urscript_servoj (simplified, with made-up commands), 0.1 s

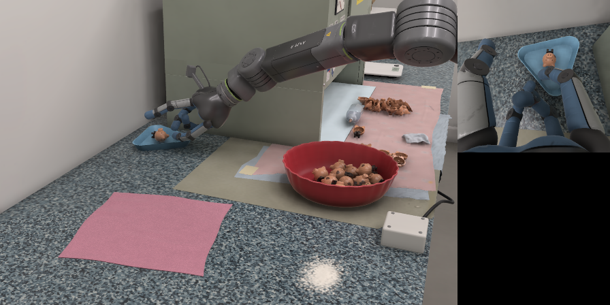R joints 151 -74 127 63 -74 -31 -99, 833 58 796, 75 12 -64, -45 -61 -65, 50, tips 0 -86 147, 21 0 147, 0 -21 94, -6 0 145. Camera 265 1144 1256, 34 -86 -39, -93 -38 1
servoj([2.6413, -1.2869, 2.2247, 1.1057, -1.2926, -0.5421, -1.7260])
rq_move(171)
set_thumb([0.000, -0.086, 0.147])
set_index([0.021, 0.000, 0.147])
set_middle([0.000, -0.021, 0.094])
set_ring([-0.006, 0.000, 0.145])

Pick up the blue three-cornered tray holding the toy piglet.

servoj([2.6755, -1.3536, 2.2441, 1.0244, -1.2769, -0.5136, -1.7166])
rq_move(172)
set_index([0.022, 0.000, 0.147])
set_ring([-0.007, 0.000, 0.145])
